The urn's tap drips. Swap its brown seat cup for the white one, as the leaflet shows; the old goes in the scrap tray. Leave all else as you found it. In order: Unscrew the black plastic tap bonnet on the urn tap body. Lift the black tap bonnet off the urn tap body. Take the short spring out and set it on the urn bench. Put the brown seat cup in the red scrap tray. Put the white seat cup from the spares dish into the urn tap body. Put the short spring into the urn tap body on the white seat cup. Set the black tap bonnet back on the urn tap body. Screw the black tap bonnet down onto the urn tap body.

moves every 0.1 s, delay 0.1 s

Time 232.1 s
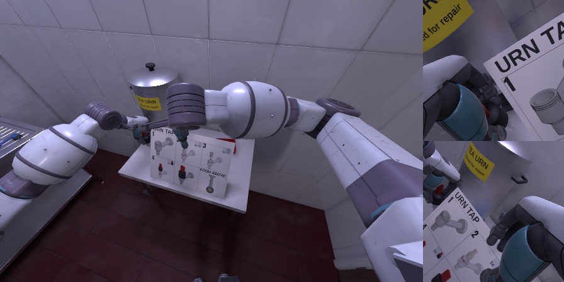C547 R475595342499600506477494597041t521527653i533589655m509588654e591569339 L414632378499600500470499405032t522469653i534417654m508417654e354598255

L500499500500529498500
hold
Lt500482496i498509498m500510497
L500499500t499487497i498507498m500508498
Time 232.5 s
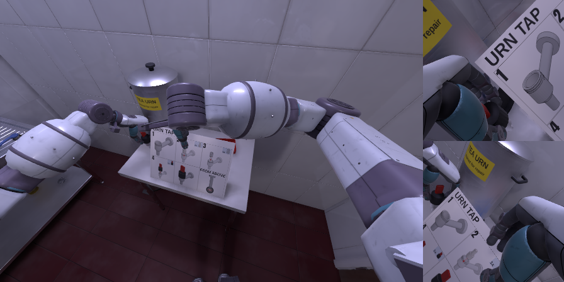C547 R475595342499600506477494597041t521527653i533589655m509588654e591569338 L414632378500600500441500419032t522470653i534418655m509417654e352595256

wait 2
Lt499486497
L499500499
hold
Lt499485496i499508498
Lt499483496i499509498m500509497
Lt500481495i499510497m500510496
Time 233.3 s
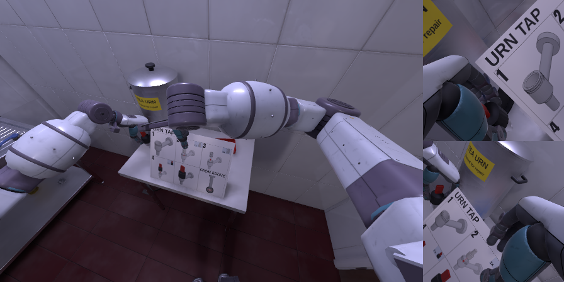C547 R475595342499600506477494597041t521527653i533589655m509588654e591569338 L414632378500600500441500419032t522470653i534417654m509417655e352595256

Lt500480495i499511497m500511496
Lt500489498i499506499m500506498
L499499499500499500500t500499500i499500500m500501500
L499499499500498500500t500501500i500499500m500499500
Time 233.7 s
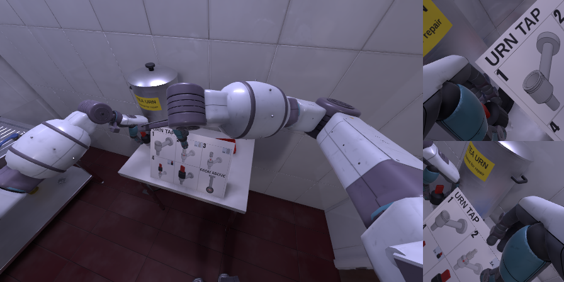C547 R475595342499600506477494597041t521527653i533589655m509588654e591569338 L414632378500600500441500419034t522470653i534417655m509416655e352595256

L499499500500496500500t500501500i500499500
L499499500500494500500t500501500m500500499
L500500500500490500500t500501500i500499500m499500500
L500500500500480501500t500504500i499496500m500496500e504511495
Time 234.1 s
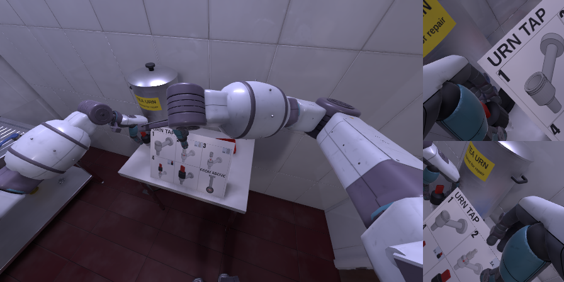C547 R475595342499600506477494597041t521527653i533589655m509588654e591569338 L414631378500600500446500416037t522471653i534415655m509414655e352595255

L501500500500465501500t500506500i499491499m500492500e520535495
L501500500500453501500i500493499e529545498
L501501500500446501500t500502500i500497500m500497500
L500499500501445502500
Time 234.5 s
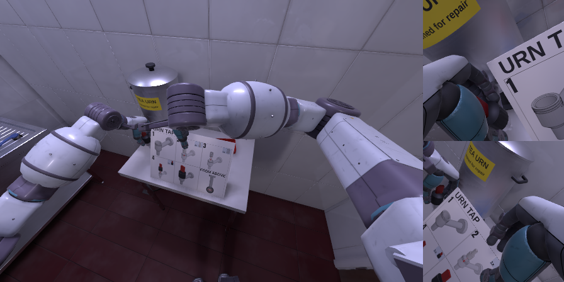C547 R475595342499600506477494597041t521527653i533589655m509588654e591569339 L413632378501600499495499400050t522477653i534407654m509407655e358605254

L501500500501453502500e525516521
L501500500501465502500
L500498501500480502500
hold
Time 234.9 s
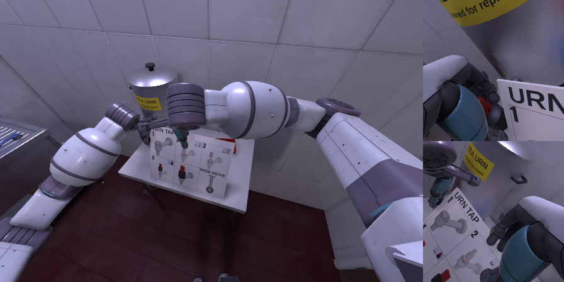C547 R475595342499600506477494597041t521527653i533589655m509588654e591569338 L413632378501600500553500415049t522477653i533408655m509407655e369614262

hold
hold
hold
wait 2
L500501500
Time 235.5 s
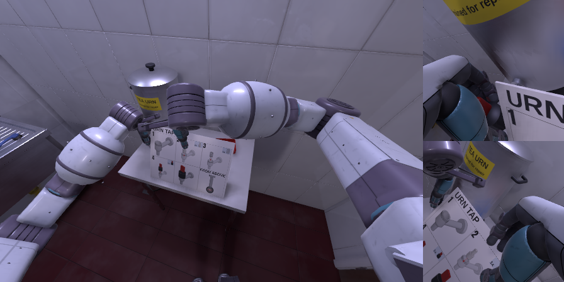C547 R475595342499600506477494597041t521527653i533589655m509588654e591569338 L413631378500600500554500416049t522477653i533408655m509407655e370614263

hold
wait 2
Lt500498500i500502500m500502500
L500500500500501500500t500494500i500505500m500505500
Li500505500m500505500
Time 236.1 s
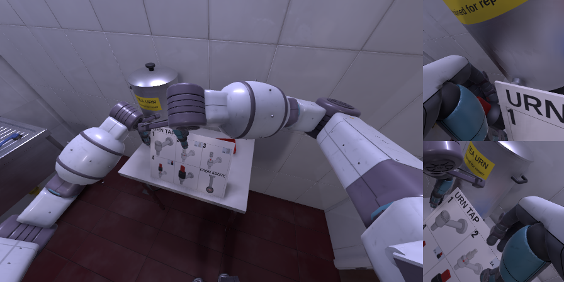C547 R475595342499600506477494597041t521527653i533589655m509588654e591569338 L413632378500600500553500416045t522475653i533410655m509410655e370614262

L500500500500501500500i500505500m500505500
L500500500500501500500t500497500i500505500m500505500
L500500500500502500500t499497500i500505500m500505500
L500500500500504500500t499496500i501500500m500506500
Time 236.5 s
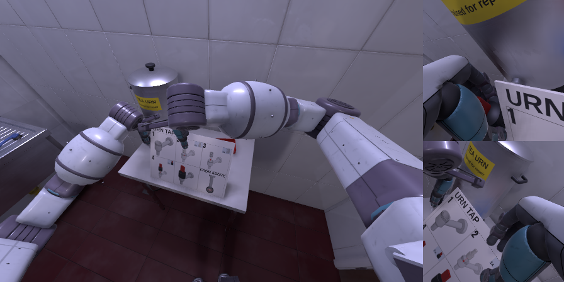C547 R475595342499600506477494597041t521527653i533589655m509588654e591569338 L413632378500600500552500415036t522471653i533415655m509415655e369614262

L500500500500509500500t500494499i500504499m500503499
L500500500500521500500t501486497i499508498m500506497
L500501500500534499500t501485497
L500500500500543499500t501486496m500507497
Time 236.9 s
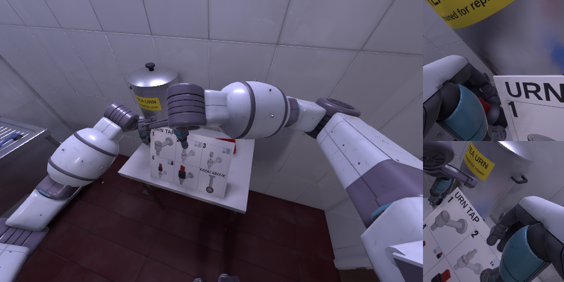C547 R475595342499600506477494597041t521527653i533589655m509588654e591569338 L413632378499600499534500406033t522469653i534416655m509416655e366612260

L500500500500548498500t501484496i499508498e468468485
L500500500500548498500t502482496i499509498m500509497
L500500500500547498500t502481495
L500500500500543498500
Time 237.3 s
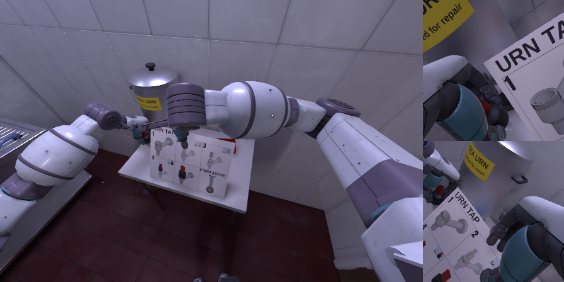C547 R475595342499600506477494597041t521527653i533589655m509588654e591569338 L414632378499600500463499407032t522469653i534416655m509416654e354599254

L501499500500528498500i498510497
hold
hold
L501499500
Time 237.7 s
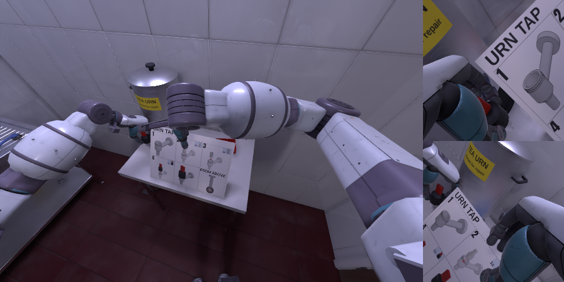C547 R475595342499600506477494597041t521527653i533589655m509588654e591569338 L414632378500600500441500419032t522469653i533417654m509417654e354597256

hold
Lt501490498i500505499m500504499
L500499500500499500500t501500500i500500501m500501500
L500499500500498500500t500501500i500499500m500499500
L500500500500496500500
L500500500500493500500t500500499i500499500m500499500
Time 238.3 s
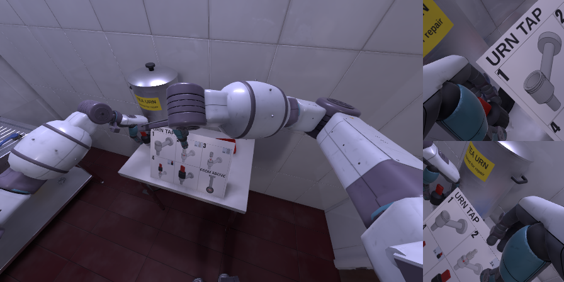C547 R475595342499600506477494597041t521527653i533589655m509588654e591569338 L414631378500600500442500418035t522471653i534416655m509416655e354598256

L500500500500489500500i500498500m500499500
L500500500500480501500t500504500i500495500m500494500e503508495
L500500499500468501500t500506501i500494500m500493500
L501500499500458501500i500495500
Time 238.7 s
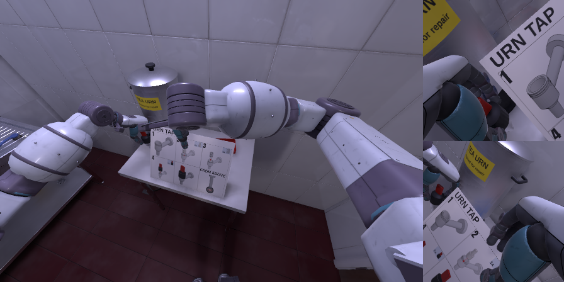C547 R475595342499600506477494597041t521527653i533589655m509588654e591569338 L414632378500600500456500410039t521473652i534413655m509413655e354599255

L501500500500451501500t500502500
L501500501501448501500t500499500
L501500501501452501500t500499500
L501499501501461502500
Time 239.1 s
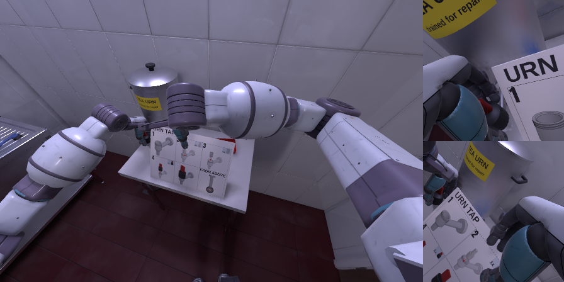C547 R475595342499600506477494597041t521527653i533589655m509588654e591569339 L413632378501600499519499402049t521477653i534408655m509408655e360607257

L500499500500476502500
hold
hold
hold
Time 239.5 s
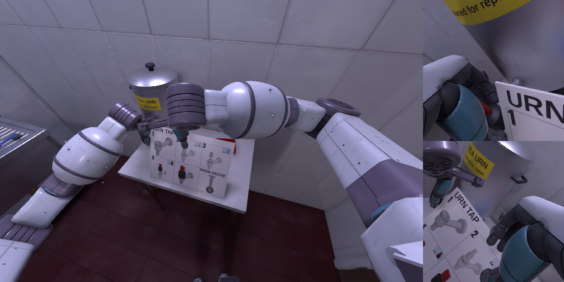C547 R475595342499600506477494597041t521527653i533589655m509588654e591569338 L413631378501600500554500416048t521476653i534408655m509408655e368613262

hold
Lt500497500i500503500m500503500
Lt500495500i500505500m500505500
Lt500495500i500505500m500505500
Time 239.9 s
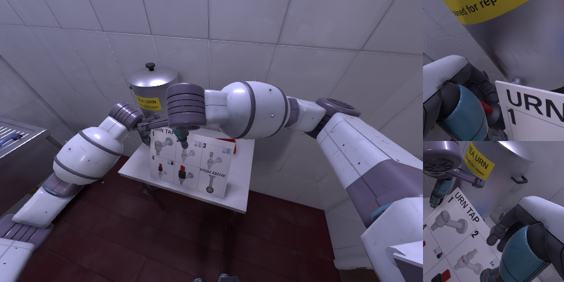C547 R475595342499600506477494597041t521527653i533589655m509588654e591569338 L413631378500600500553500415047t521476653i534409655m509408655e368613262

Lt500495500i500505500m500505500
L500500500500501500500t500496500i500505500m500505500
L500500500500503500500t500501500i500505500m500505500
L500501500500505500500t500497499i500502499m500502499
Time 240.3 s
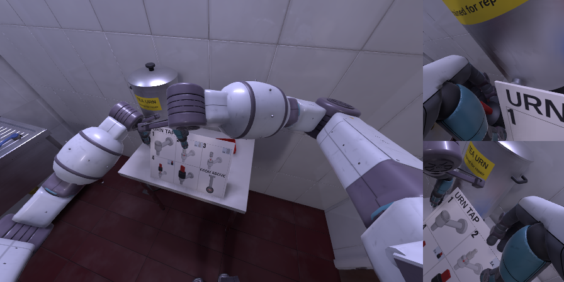C547 R475595342499600506477494597041t521527653i533589655m509588654e591569339 L413631378500600500553500415036t522471653i534415655m509415655e368613262

L500501500500508500500t501488498i499505499m500504498
L501501500499520500500t501480495i499508498m499507497
L500500500499534499500t501478495i499510498m499509497
L499501500500544499500i499511498m500510497
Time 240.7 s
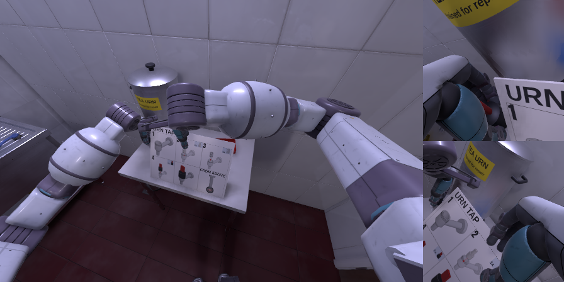C547 R475595342499600506477494597041t521527653i533589655m509588654e591569338 L414632378499600500540500408033t521469653i534416655m509416654e365611260

L499501500500548498500t502479495i499511497m500510497e470470484
L499501500500548498500
L499501500499547498500
L500501500500543498500
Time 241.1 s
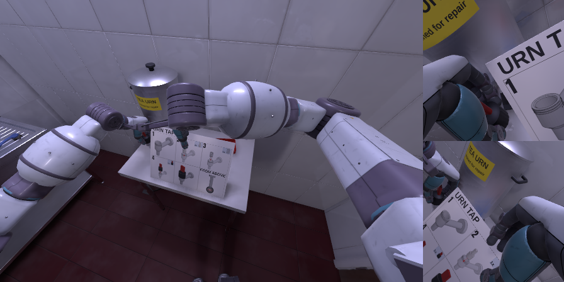C547 R475595342499600506477494597041t521527653i533589655m509588654e591569339 L414632378499600500478499403032t521469653i534417654m509417654e355600255

L500500501500528498500
hold
hold
hold
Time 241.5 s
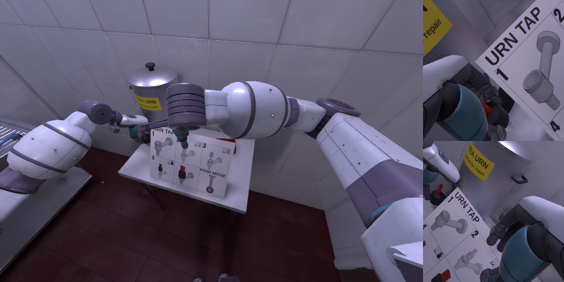C547 R475595342499600506477494597041t521527653i533589655m509588654e591569338 L414632378500600500441500419032t522469653i534417654m509417654e353596256

L500500500500499500500t501489498i499505499m500505499
L500501500500498500500t500499500i500500501m500501500
L500501500500497500500t500501500i500499500m500499500
L500501500499495500500
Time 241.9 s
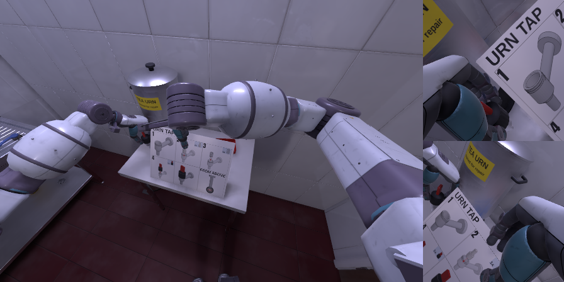C547 R475595342499600506477494597041t521527653i533589655m509588654e591569338 L414632378500600500442500418034t522471654i534416655m509416655e353596256

L500501500499491500500t500500499i500499500m500499500
L500501500500485500500t501500500i500499500m500499500
L500500499500474501500t501504500i500495500m500495500e504511493
L500500499501462501500t501507500i500493500m500493500
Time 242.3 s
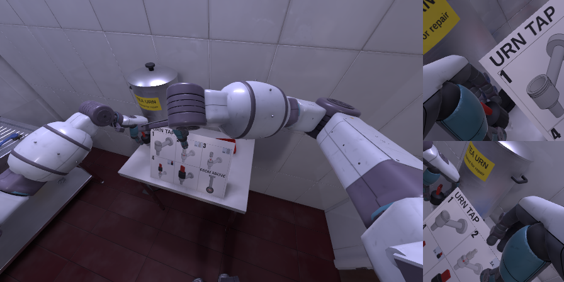C547 R475595342499600506477494597041t521527653i533589655m509588654e591569338 L414632378500600499456499410037t521472653i534415655m509414655e353597255

L501499500501454501500t500505500i499494500
L501500500501449501500t499502500
L501500501500450501500
L501500501500457502500t500499500
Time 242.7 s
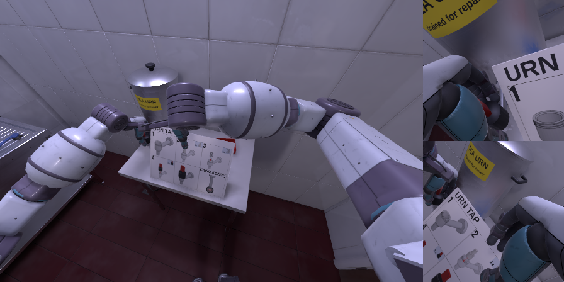C547 R475595342499600506477494597041t521527653i533589655m509588654e591569339 L413632378501600500519499402049t522477653i534408655m509408655e358605256

L501499501500468502500t500499500
L501499500500483502500
hold
hold
